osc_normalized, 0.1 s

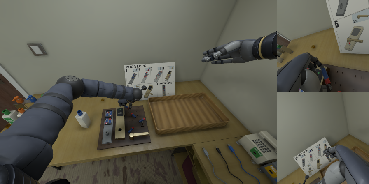R 583 -125 1298, 13 84 -52, 95 -26 -19, 96, tips 15 -12 123, 21 106 124, 4 106 125, -13 107 122, -28 104 102. L 604 238 871, 0 1 -100, -42 -91 -1, 29, tips 15 -16 124, 15 -76 125, 6 -44 65, -9 -41 58, -21 -40 53. Camera 131 22 1471, 72 19 -67, 26 -97 0

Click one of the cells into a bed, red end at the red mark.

[0.000, 0.000, 0.000, 0.000, 0.000, 0.000, -1.00, 0.000, 0.000, 0.000, 0.000, 0.000, 0.000, 0.000, 0.000, 0.000, 0.000, 0.000, 0.000, 0.000, 0.000, 0.000, -0.057, 0.117, 0.001, 0.004, 0.004, -0.207, 0.71, 0.000, 0.000, 0.000, 0.000, 0.000, 0.000, 0.000, -0.006, 0.000, -0.006, -0.004, -0.002, -0.003, -0.006, -0.005]
